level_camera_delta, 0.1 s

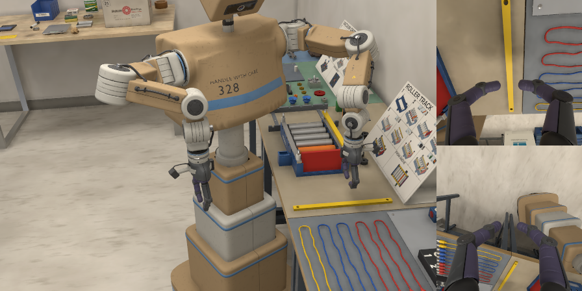R -88 810 1076, 0 100 0, -38 0 92, 27, tips 0 -22 146, 0 21 147. L 381 901 1268, 0 100 0, 5 0 -100, 28, tips 0 23 130, 0 -22 130. Base. Camera 995, -3 50 86, 100 5 0

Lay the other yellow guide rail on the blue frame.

R500500500500500500501t500500500 L490545500500500500499t500500500i500500500 B500500500
